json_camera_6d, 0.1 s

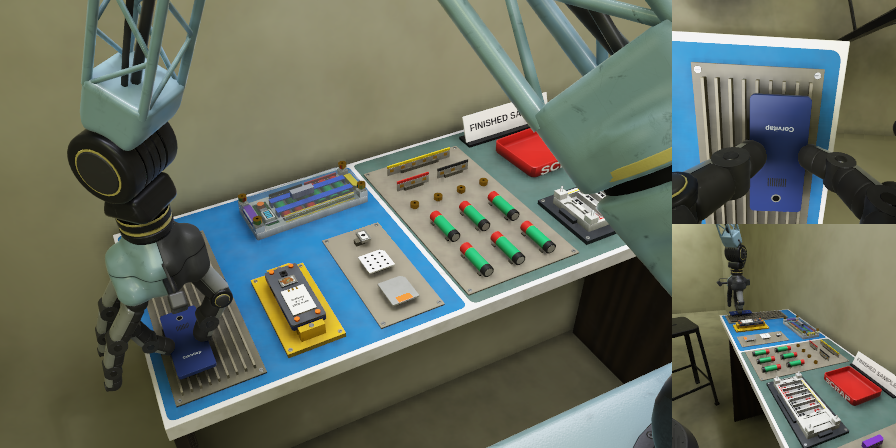R -199 142 845, 6 78 62, -91 30 -28, 25, tips 0 -27 176, 30 94 176, 0 22 179, -30 94 176. Base. Camera 670, -7 -78 -62
{"arm": {"position": [-0.199, 0.142, 0.845], "rotation": [0.404, 0.552, -0.730, -0.913, 0.299, -0.279], "gripper": 0.025, "thumb": [0.000, -0.027, 0.176], "index": [0.030, 0.094, 0.176], "middle": [0.000, 0.022, 0.179], "ring": [-0.030, 0.094, 0.176]}, "base": [0.000, 0.000, 0.000]}

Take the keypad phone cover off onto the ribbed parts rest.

{"arm": {"position": [-0.199, 0.145, 0.848], "rotation": [0.404, 0.553, -0.728, -0.913, 0.297, -0.281], "gripper": 0.010, "thumb": [0.000, -0.018, 0.174], "index": [0.030, 0.095, 0.176], "middle": [0.000, 0.009, 0.175], "ring": [-0.030, 0.095, 0.176]}, "base": [0.000, 0.000, 0.000]}
